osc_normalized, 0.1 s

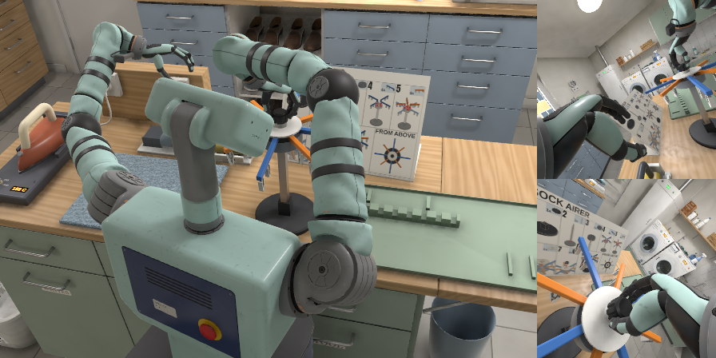R 451 89 1213, 0 2 -100, 67 -74 -2, 31, tips 13 18 104, 21 61 105, 5 61 105. L 516 427 1215, 4 -54 -84, -64 64 -43, 48, tips 13 -9 104, 18 -70 105, 3 -70 105. Base. Camera -454 -434 1879, 65 41 -64, 48 -87 -7

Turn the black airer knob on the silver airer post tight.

[-0.001, 0.002, 0.000, 0.000, 0.000, 0.000, 0.59, 0.000, -0.013, 0.003, 0.000, 0.010, 0.003, 0.000, 0.010, 0.000, -0.001, 0.002, 0.000, 0.000, 0.000, 0.000, -0.19, 0.000, 0.000, 0.000, 0.000, 0.000, 0.000, 0.000, 0.000, 0.000, 0.000, 0.000, 0.000]
